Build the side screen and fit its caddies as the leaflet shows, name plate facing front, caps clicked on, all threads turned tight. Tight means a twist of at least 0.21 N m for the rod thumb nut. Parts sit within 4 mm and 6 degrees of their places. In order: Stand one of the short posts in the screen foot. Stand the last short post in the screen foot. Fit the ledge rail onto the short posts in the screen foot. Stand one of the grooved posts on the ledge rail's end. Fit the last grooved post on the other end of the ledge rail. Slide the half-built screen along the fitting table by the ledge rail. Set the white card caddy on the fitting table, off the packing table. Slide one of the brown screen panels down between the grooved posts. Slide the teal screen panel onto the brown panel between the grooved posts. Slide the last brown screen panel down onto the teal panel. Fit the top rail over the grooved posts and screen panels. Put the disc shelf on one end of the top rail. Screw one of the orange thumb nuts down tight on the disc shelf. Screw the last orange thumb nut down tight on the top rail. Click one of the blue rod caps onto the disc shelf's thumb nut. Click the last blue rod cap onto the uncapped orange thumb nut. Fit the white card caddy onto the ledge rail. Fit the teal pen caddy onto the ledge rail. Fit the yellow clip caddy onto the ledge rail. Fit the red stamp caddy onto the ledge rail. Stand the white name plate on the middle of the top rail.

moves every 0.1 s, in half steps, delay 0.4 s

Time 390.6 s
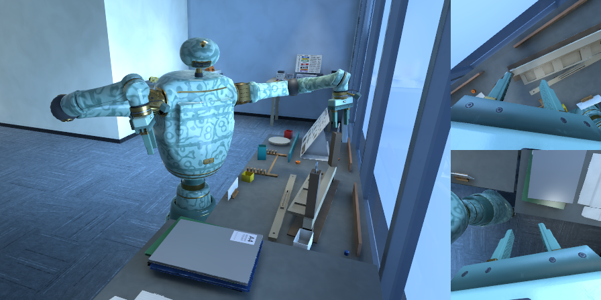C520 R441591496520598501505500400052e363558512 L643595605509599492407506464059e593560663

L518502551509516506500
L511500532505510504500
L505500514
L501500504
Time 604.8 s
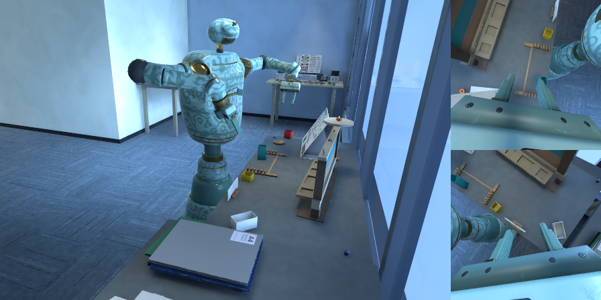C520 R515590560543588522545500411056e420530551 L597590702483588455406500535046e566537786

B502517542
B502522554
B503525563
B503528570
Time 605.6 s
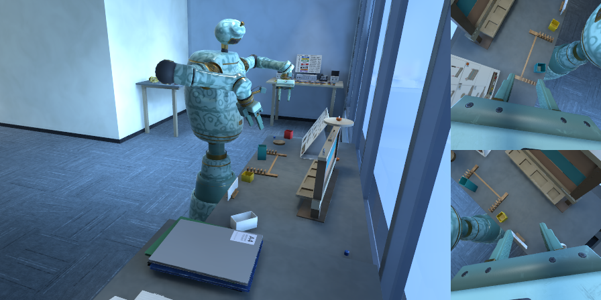C520 R542590577538588530561500421056e447530550 L596590731492588452401500517046e552537806

B502522557
L498498497 B502518545
B502513532
B501507517
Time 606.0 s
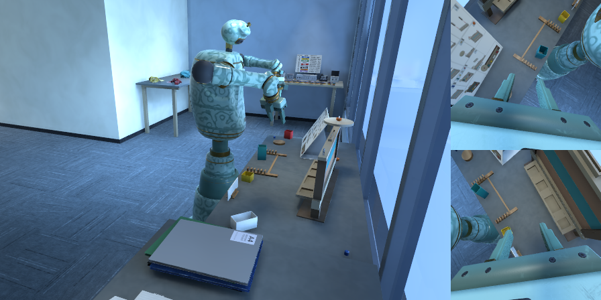C520 R569590602530588537577500436056e481530555 L588590764502588452400500495046e529537827

B501503509
B504505515
B508509528
B511513542
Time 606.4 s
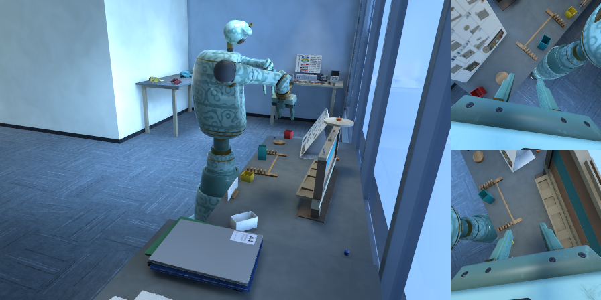C520 R581590618526588540584500446056e503530562 L580590782508587452401500483046e510537838

B513517555
B515521564
B517523571
B517524574
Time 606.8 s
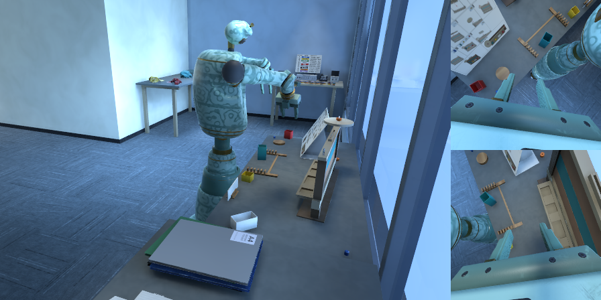C520 R587590625524588542587500451056e511530564 L577590788511588453403500477046e506537841

B517524574
B517523571
B516521565
B514518556
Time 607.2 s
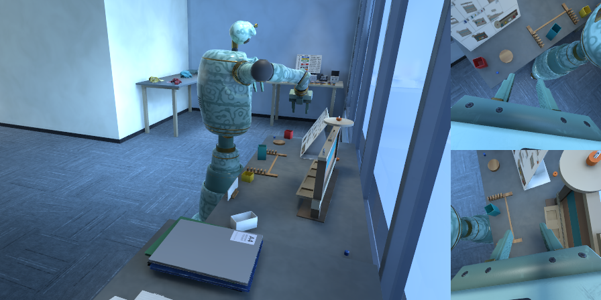C520 R609590657514588546596500471056e550530582 L563590814521588457410500457046e480537850

B511514544
B507510531
B504505516
B503502509
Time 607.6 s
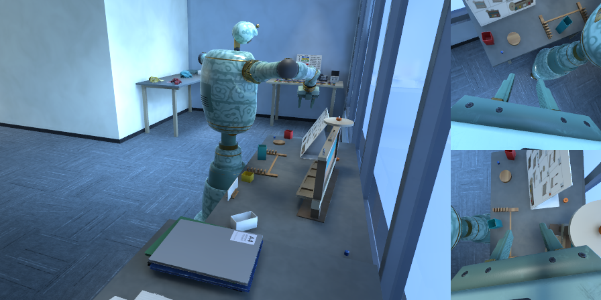C520 R620590685505588548599500488056e572530599 L548590832528588461419500442046e462537852

B506502515
B511504530
B516507544
L499502506498500501500 B520509555
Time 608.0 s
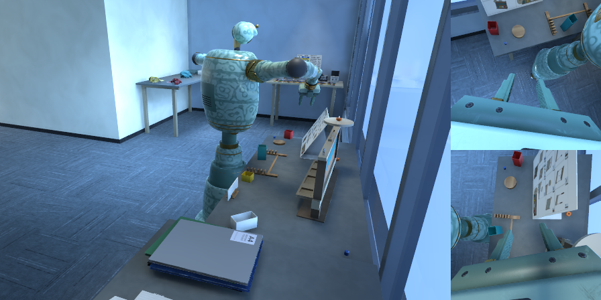C520 R623590699502588548600500496056e586530611 L540590839532588463424500435046e451537852

B524510565
B526511572
B527511575
B527511574
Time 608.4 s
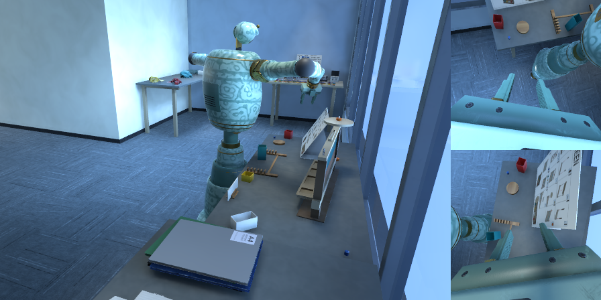C520 R630590718496588548600500508056e603530627 L530590847535588467432500427046e440537850

B526511571
B524511565
B521509556
B516506544
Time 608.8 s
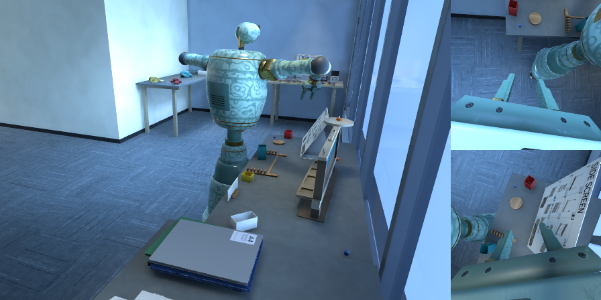C520 R636590749487588546596500527056e623530650 L514590857541588474447500415046e427538844

L500498497 B511504531
B506502516
hold
hold
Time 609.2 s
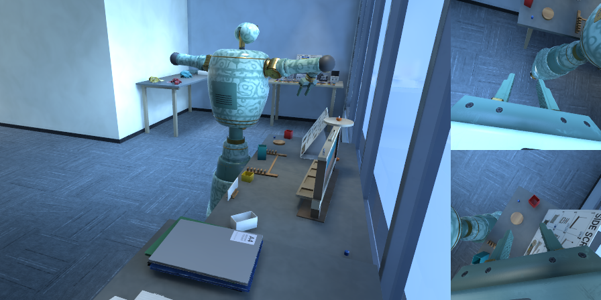C520 R636590780479588543590500543056e642530682 L496590864545588482463500407046e412537835

hold
hold
R500488500500500500486
R500474497
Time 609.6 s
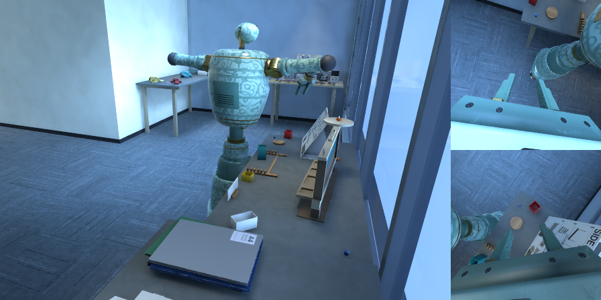C520 R635590787477588542588500547056e647530692 L492590865545588484467500406046e408538832

R502460493500504500500
R507454490498510501500
R511454485497518500500
R516464478496524498500
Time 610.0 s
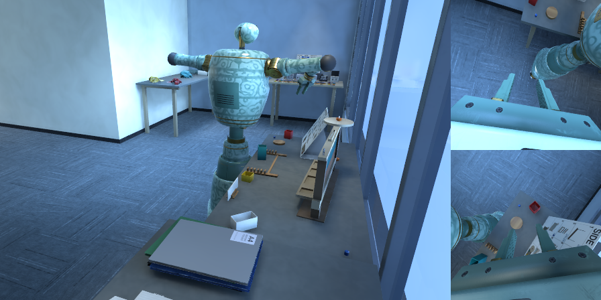C520 R635589786477588542588500547042e647530692 L492590865545588484467500406046e408538832

R520480473494530499500
R524492468493536500500
R525498467494538499500
R525500467494538499500
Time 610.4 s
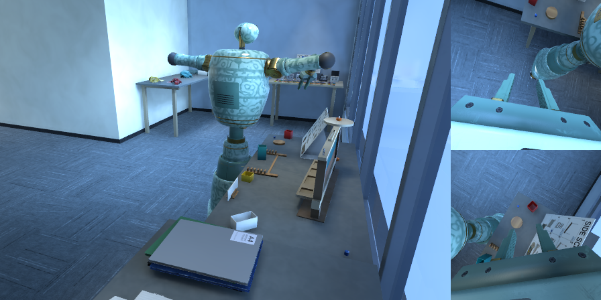C520 R638579783483589543593500536042e642525687 L492590865545588484467500406046e408538832

R525500467494538499500
R525500467494538499500e469472485
R525500467493538500500e473476487
R524500465493540500500
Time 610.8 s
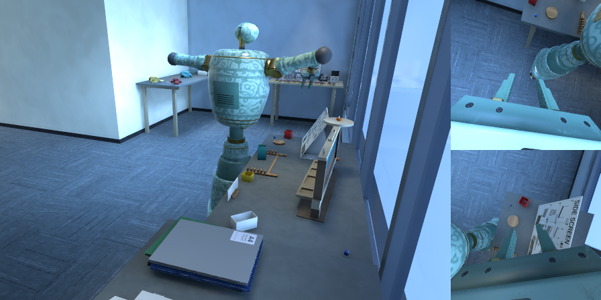C520 R643578776495591542600501510042e635518682 L492590865545588484467500406046e408538832

R524500465493540500500
R524500465493538500500
R524500465494538502500
R524498465494538502500
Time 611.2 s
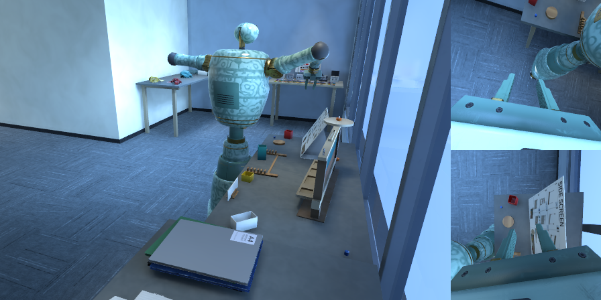C520 R648578769506592538598501481042e629512680 L492590865545588484467500406046e408538832

R523498463494538502500
R523500463495538504500
R521500465495538504500
R522500466495538504500e488478507
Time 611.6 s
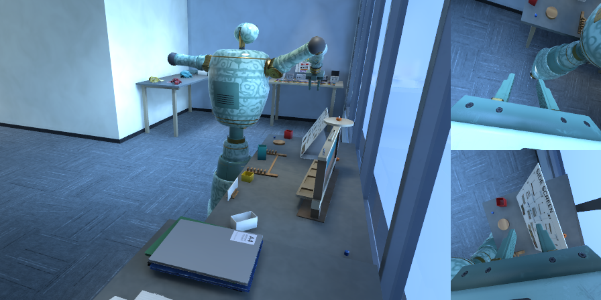C520 R653578762515594531589501454042e624505680 L492590865545588484467500406046e408538832

R522500466495538504500e489480508
R521500465495540504500e492490503
R520500463495540504500e496498498
R521498465495538504500e497496500
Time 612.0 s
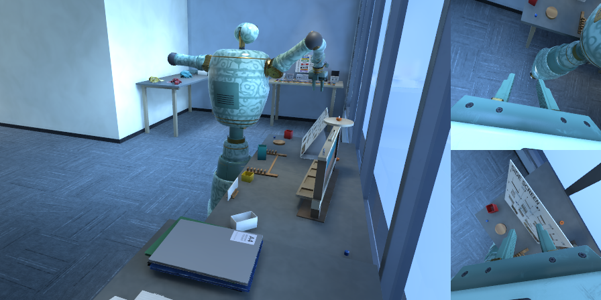C520 R658578754520595522572501431042e620500681 L492590865545588484467500406046e408538832

R523500463496538505500e499500498
R521500465496538505500e499502498
R520500466498538504500e497494502
R518500464499538506500e496488508
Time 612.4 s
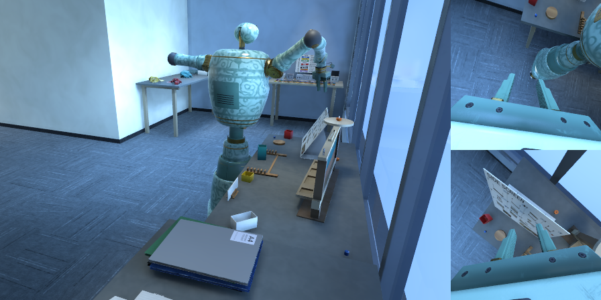C520 R662578748522597515552501415042e619498681 L492590865545588484467500406046e408538832

R518500464499540506500e500500500
R518498467499536506500e503506498
R512500479500522503500e503502500
R504500492498508501500e501500502
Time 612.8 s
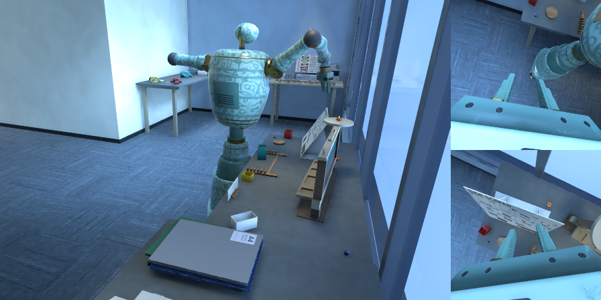C520 R667578741521598507526501404042e618498681 L492590865545588484467500406046e408538832

Re501500502
hold
hold
hold
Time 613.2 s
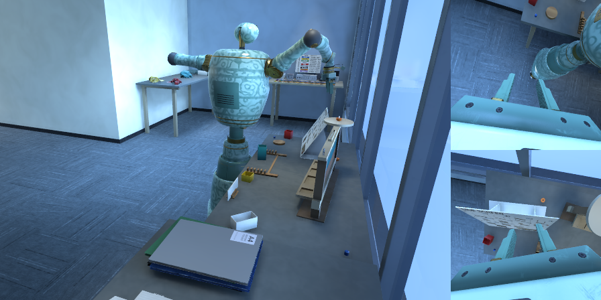C520 R670579735518598502505501400042e618498681 L492590865545588484467500406046e408538832

R501500502
hold
R500500503
hold
hold
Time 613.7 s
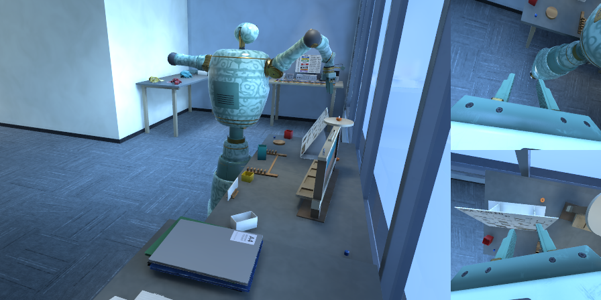C520 R670578735518598502506501400042e619498681 L492590865545588484467500406046e408538832

hold
R508500484501516502500
R516500471501532504500
R518500464499538506500
R520500466499538506500
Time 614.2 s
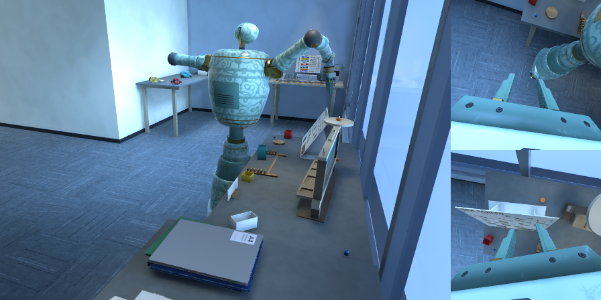C520 R670579736518598502506501400042e619498681 L492590865545588484467500406046e408538832

R520500466499540506500e505496506
R520498466502540506500e506512495
R520498466502538506500e505510494
R518500467502538503500e504500502
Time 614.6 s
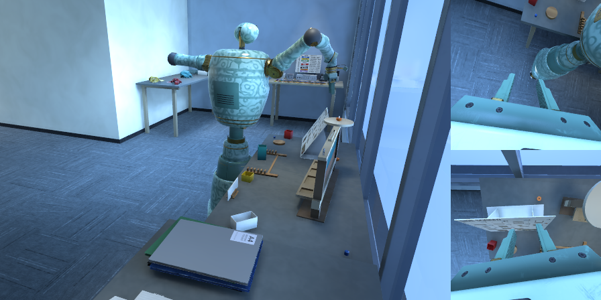C520 R672579731516599499487501401042e619496683 L492590865545588484467500406046e408538832

R518500467502538503500e505494506
R519500469504538505500e505496506
R519500469504538505500e507502502
R519500469504538505500e505514494
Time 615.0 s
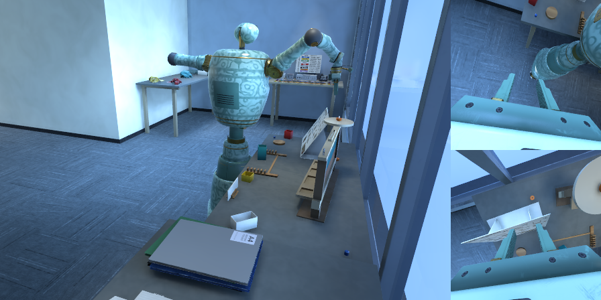C520 R677579723510599496456501410042e620496683 L492590865545588484467500406046e408537832

R518500467504540505500e505514494
R518500467502538503500
R518508470502536503500
R517520475504532502500
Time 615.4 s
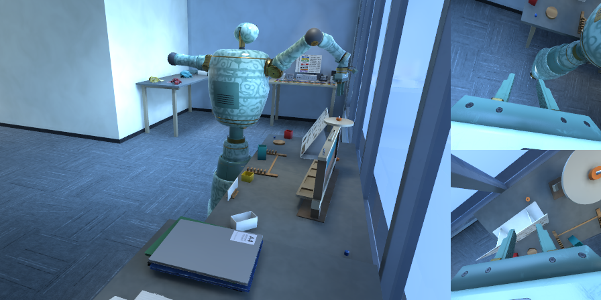C520 R681579717506600497435501424042e621496684 L492590865545588484467500406046e408537832

R513542481504524502500
R508564484501516502500
R503588490500508500500
R500604497
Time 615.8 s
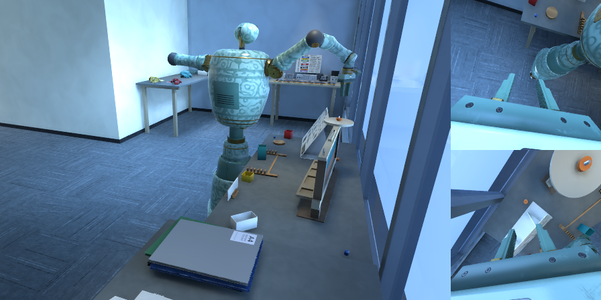C520 R685580710501600499415500447042e623499684 L492590865545588484467500406046e408538832

R500612500
R500614500e541558502
R497616500
R498616501
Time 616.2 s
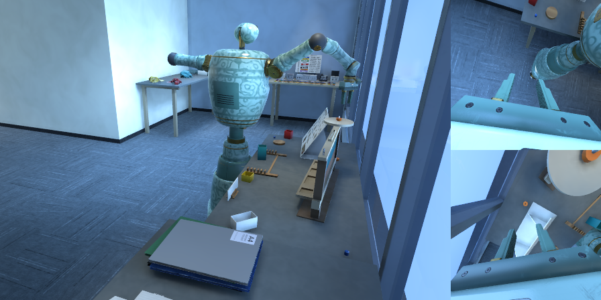C520 R687595707500600500410500457042e630506684 L492590865545588484467500406046e408538832

R499616498
R499614498
R499614498
R500612500
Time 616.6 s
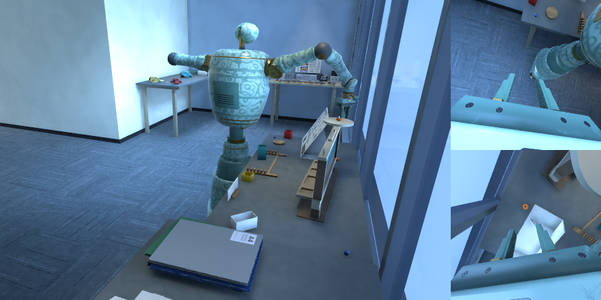C520 R687620707500600500410500456042e639518686 L492590865545588484467500406046e408538832

R500600500
R499584498
R499560498
R500538500
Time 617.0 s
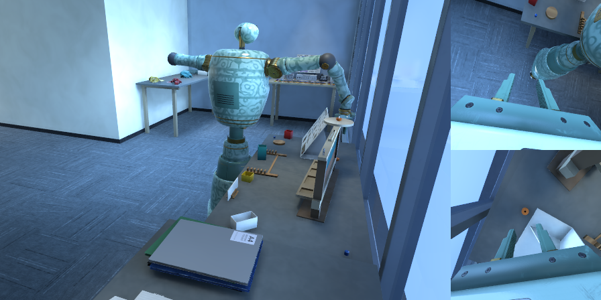C520 R687642707500600500410500456042e646530690 L492590865545588484467500406046e408538832

R500516500
hold
R500500500
hold
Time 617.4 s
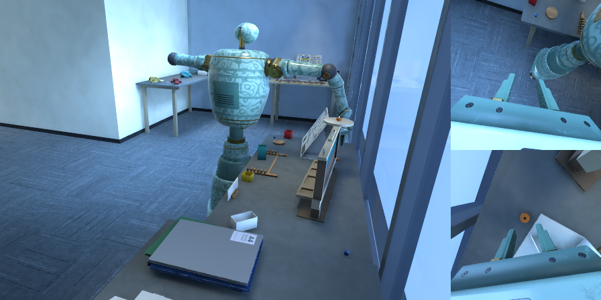C520 R687661707500600500410500456042e651544697 L492590865545588484467500406046e408538832

R500502500
R500510500
R501522502
R501540504
R501554504502502499500
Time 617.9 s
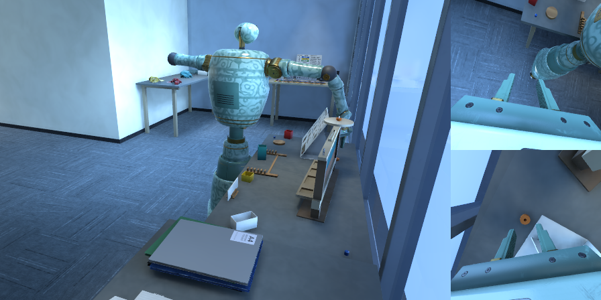C520 R687662707500600500410500456042e651545697 L492590865545588484467500406046e408538832

R501558502
R501554502
R500546500500500500500
R500538500
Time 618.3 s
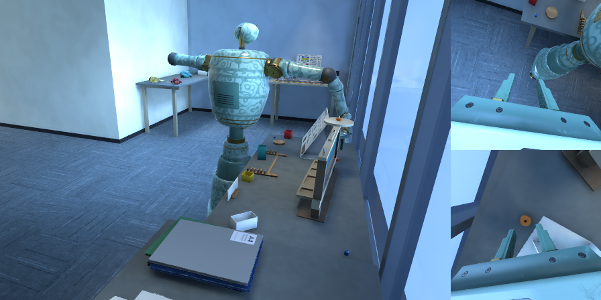C520 R687667708500600500410500456042e652549700 L492590865545588484467500406046e408538832

R502528499
R500518500
R499508498
hold
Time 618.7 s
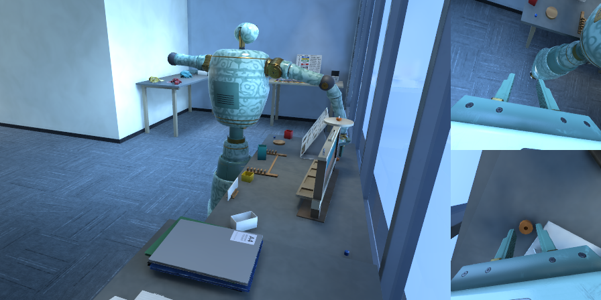C520 R687679708500600501410501457042e652562705 L492590865545588484467500406046e408538832

hold
R500500500500500500460
R500500500500500500460
R500500500500500500462
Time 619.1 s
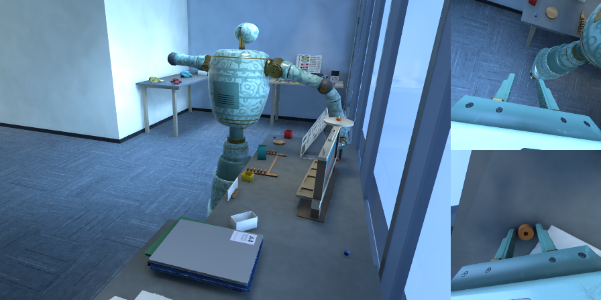C520 R687683708500600501410501457042e652565706 L492590865545588484467500406046e408538832

hold
hold
hold
R500492500
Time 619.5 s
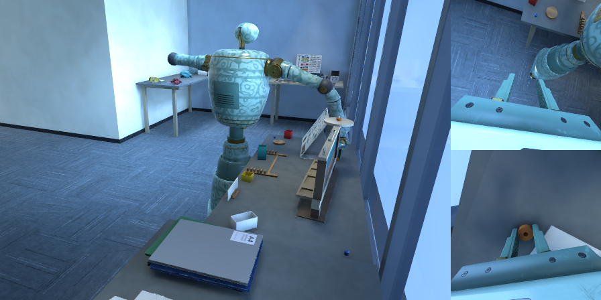C520 R687683708500600501410501457028e652565706 L492590865545588484467500406046e408538832

R500482500
R500466500500498500500
R502450499
R506430501501494502500
R510416503501490502500
R512404503500484500500
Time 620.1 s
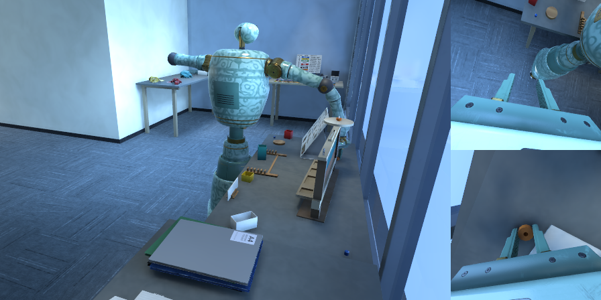C520 R687681708501600501410501457028e652563706 L492590865545588484467500406046e408538832

R515396504500478500500
R520392503501474502500
R522390503500474503500e475438466
R522390503500472503500e470444465
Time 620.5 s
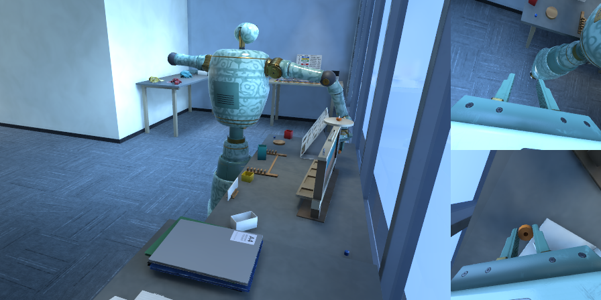C520 R689665709501600501412501452028e651546698 L492590865545588484467500406046e408538832

R522390503501472502500
R522390503501472502500
R522388503500472500500
R522388503498472501500
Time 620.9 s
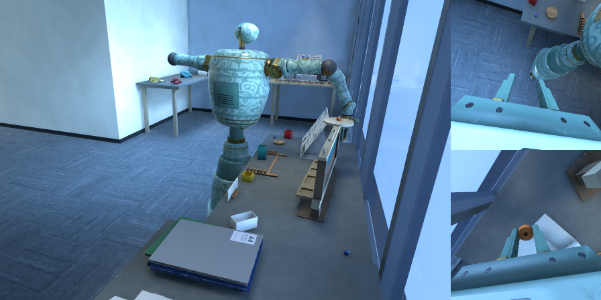C520 R692645709501600501421501439028e648535693 L492590865545588484467500406046e408538832

R522388503500472503500
R522390503501472502500
R522392503501474502500
R518404504501476502500
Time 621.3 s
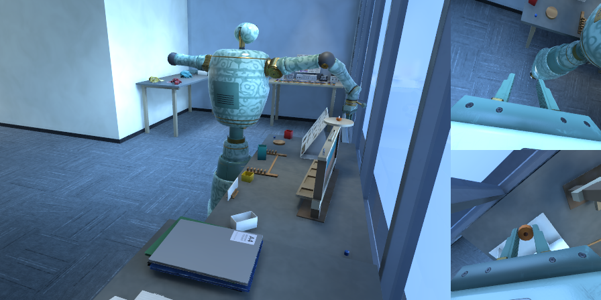C520 R697622709501600501435501424028e642525687 L492590865545588484467500406046e408538832

R515420504500480500500e497492500
R511444502500484500500
R508464501500490500500
R504484502
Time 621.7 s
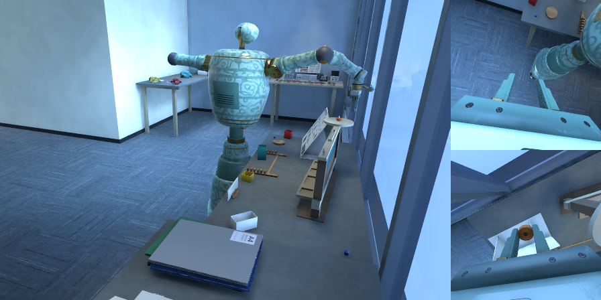C520 R702596710500600501453501411028e637517685 L492590865545588484467500406046e408538832

hold
hold
hold
B499500498
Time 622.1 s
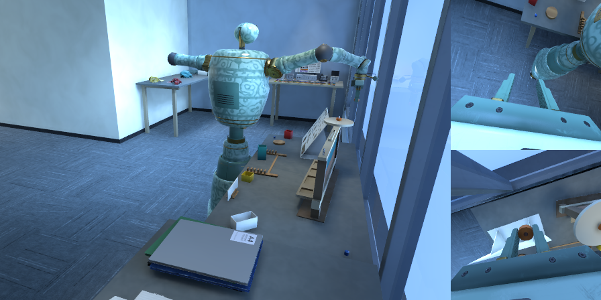C520 R704585710500600501463501407028e637516685 L492590865545588484467500406046e408538832

B496498490
B491496479
B486495468
B481493457
R498498497 B476492447
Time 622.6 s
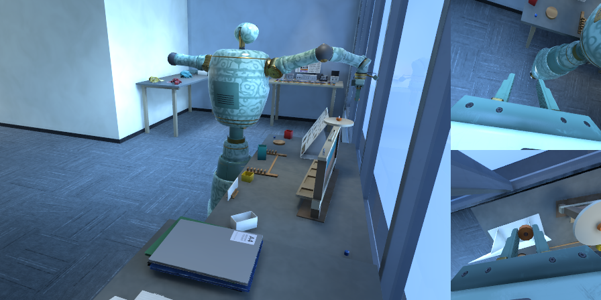C520 R703585710500600500462501407028e636516683 L492590865545588484467500406046e409538832

B472491438
B469490431
B467489426
B466489422
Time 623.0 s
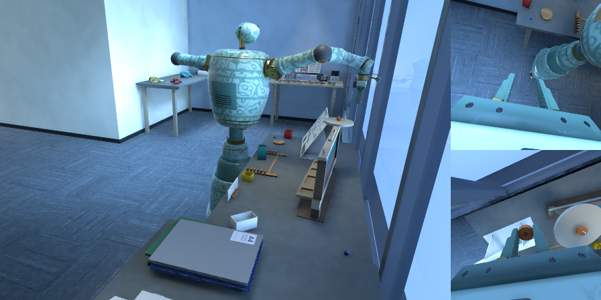C520 R697585684500600500453501412028e625516662 L503590861543588479457500410046e418538838

B464489419
B464488419
B465488421
B466489424
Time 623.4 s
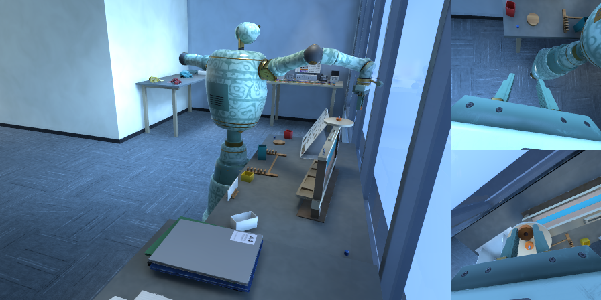C520 R675585636500600501436501424028e600516629 L522590849538588470439500421046e435538844

B468490429
B471491435
B475491443
B479492452
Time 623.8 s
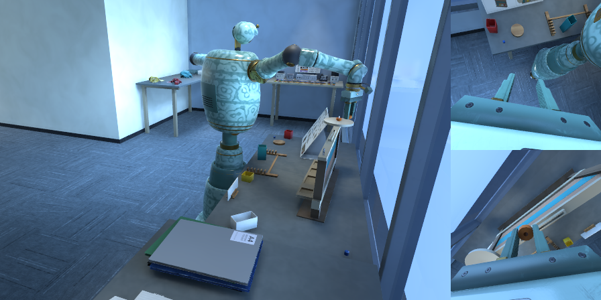C520 R639585589501600501419501441028e565516599 L541590831530588462422500437046e454538847

B483494462
B488496473
B493498485
hold
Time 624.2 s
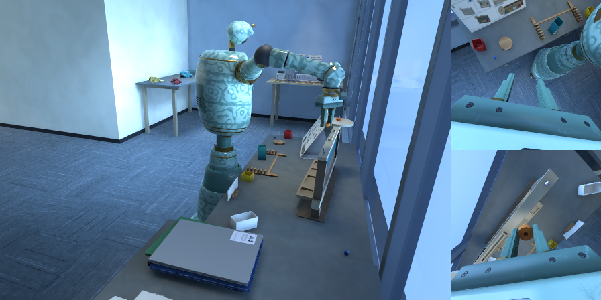C520 R604585558501600500410501457028e535516583 L551590815523588458412500452046e469538847

hold
hold
hold
hold
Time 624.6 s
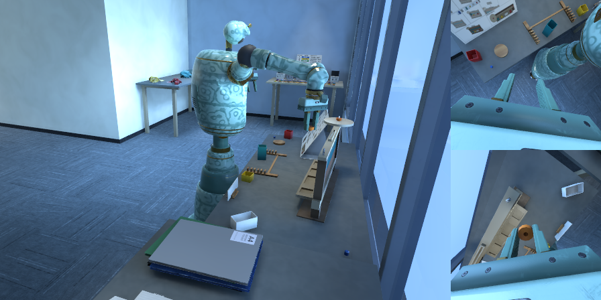C520 R590585549501600500407501463028e526516579 L555590809520588456409500458046e473538846

R502502499500496500500
R505504496500492500500
R510508493500486500500
R513510491500480500500
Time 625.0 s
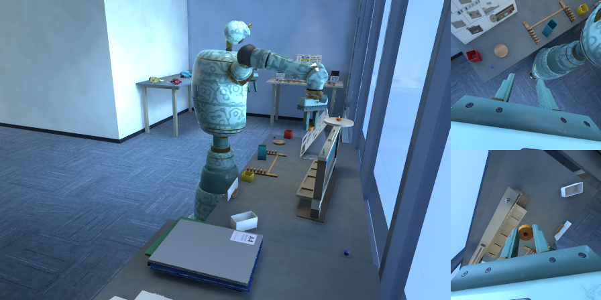C520 R590585549501600500407501463028e526516580 L555590809520588456409500458046e473538846

R518514487500474500500
R521518485500468500500
R521520482498464501500
R521522482498464501500
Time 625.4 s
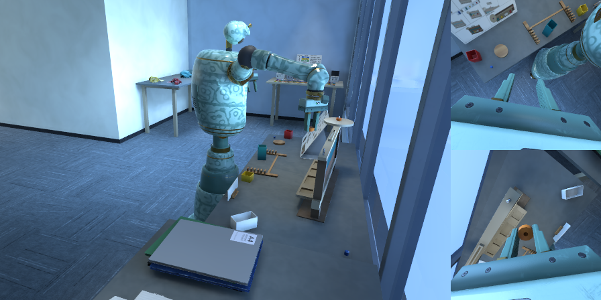C520 R591586548501600500410501457028e527518579 L555590809520588456409500458046e473538846

R521520482500466500500
R521520482500466500500
R521520482500464500500
R521520485500466500500
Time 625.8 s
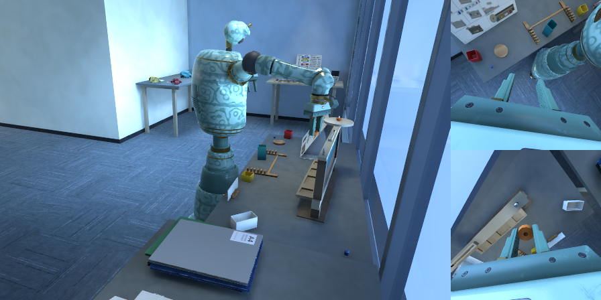C520 R595590545500600500421500438028e532524578 L555590809520588456409500458046e473538846

R518516484497470500500
R516512488497476500500
R511508492500484500500
R506506495500490500500
